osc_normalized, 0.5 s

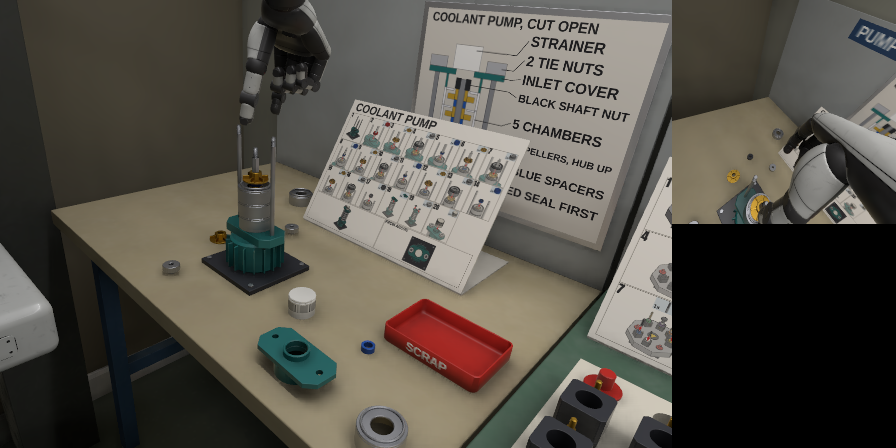R 567 -60 291, -14 16 -98, 89 46 -5, 69, tips 22 2 177, 21 122 178, 9 62 105, -14 57 94, -30 55 84. Base. Camera 46 -711 457, 68 61 -41, 69 -72 7

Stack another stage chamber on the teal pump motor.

[0.403, 0.285, -0.013, -0.367, -0.056, -0.301, 0.12, -0.001, 0.047, 0.003, 0.000, -0.029, 0.000, -0.006, 0.000, 0.009, 0.007, 0.001, 0.005, 0.000, 0.000, 0.000, 0.000, 0.000, 0.000]
